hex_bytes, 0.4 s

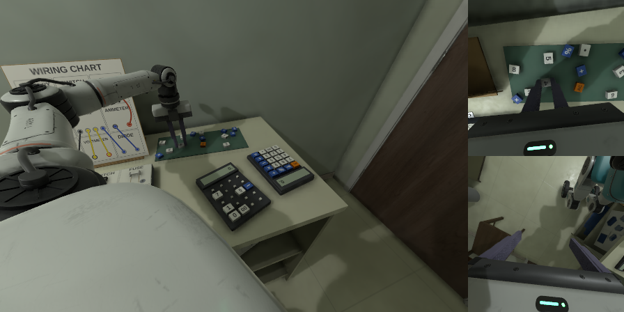R 444 111 -241, 0 100 0, -66 0 75, 128. L -221 412 575, 0 100 0, 94 0 35, 24. Base. Head 49 40. Camera 436, 0 64 77, 100 0 0

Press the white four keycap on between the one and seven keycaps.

8008008008008008000007EE80576D8027FE82BFF6800800800800800
